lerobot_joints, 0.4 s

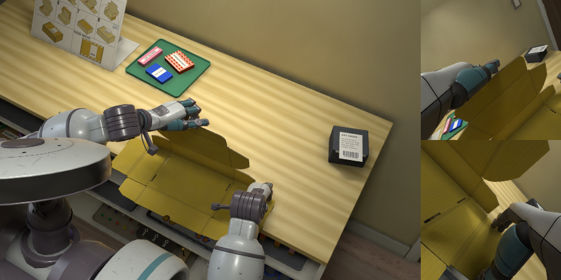R joints 18 14 -10 118 4 -80 2, 609 -198 839, 6 -16 -99, 98 18 3, 112, tips 20 -6 152, 30 126 155, 5 126 154. L joints 47 39 -40 135 18 -84 45, 605 84 1065, 31 -6 -95, -92 22 -31, 0, tips 83 -118 99, 34 -100 129, 7 -105 138. Torso joints 532. Base. Camera -182 -436 2206, 55 29 -78, 50 -87 3
{"right_j1.pos": 18.3, "right_j2.pos": 13.5, "right_j3.pos": -10.3, "right_j4.pos": 117.9, "right_j5.pos": 3.8, "right_j6.pos": -80.2, "right_j7.pos": 1.6, "right_grip.pos": 94, "right_thumb_x.pos": 20.4, "right_thumb_y.pos": -6.3, "right_thumb_z.pos": 152.2, "right_index_x.pos": 29.7, "right_index_y.pos": 125.6, "right_index_z.pos": 154.8, "right_middle_x.pos": 5.4, "right_middle_y.pos": 126.1, "right_middle_z.pos": 154.4, "left_j1.pos": 47.1, "left_j2.pos": 38.7, "left_j3.pos": -40.4, "left_j4.pos": 134.6, "left_j5.pos": 17.6, "left_j6.pos": -83.6, "left_j7.pos": 44.6, "left_grip.pos": 0, "left_thumb_x.pos": 83.5, "left_thumb_y.pos": -118.1, "left_thumb_z.pos": 98.5, "left_index_x.pos": 33.7, "left_index_y.pos": -100.4, "left_index_z.pos": 129.0, "left_middle_x.pos": 6.6, "left_middle_y.pos": -105.0, "left_middle_z.pos": 137.6, "t1.pos": 532.0, "forward.pos": 0.0, "left.pos": 0.0, "turn_left.pos": 0.0}

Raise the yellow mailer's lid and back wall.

{"right_j1.pos": 17.8, "right_j2.pos": 13.4, "right_j3.pos": -10.3, "right_j4.pos": 117.0, "right_j5.pos": 3.0, "right_j6.pos": -79.0, "right_j7.pos": 2.0, "right_grip.pos": 92, "right_thumb_x.pos": 26.1, "right_thumb_y.pos": -5.5, "right_thumb_z.pos": 152.2, "right_index_x.pos": 28.8, "right_index_y.pos": 123.1, "right_index_z.pos": 155.2, "right_middle_x.pos": 6.0, "right_middle_y.pos": 126.6, "right_middle_z.pos": 154.6, "left_j1.pos": 44.4, "left_j2.pos": 47.1, "left_j3.pos": -39.5, "left_j4.pos": 139.9, "left_j5.pos": 35.5, "left_j6.pos": -79.2, "left_j7.pos": 36.0, "left_grip.pos": 0, "left_thumb_x.pos": 83.7, "left_thumb_y.pos": -117.9, "left_thumb_z.pos": 98.7, "left_index_x.pos": 32.7, "left_index_y.pos": -100.4, "left_index_z.pos": 130.0, "left_middle_x.pos": 6.6, "left_middle_y.pos": -104.8, "left_middle_z.pos": 137.5, "t1.pos": 531.5, "forward.pos": -0.1, "left.pos": 0.0, "turn_left.pos": 0.0}
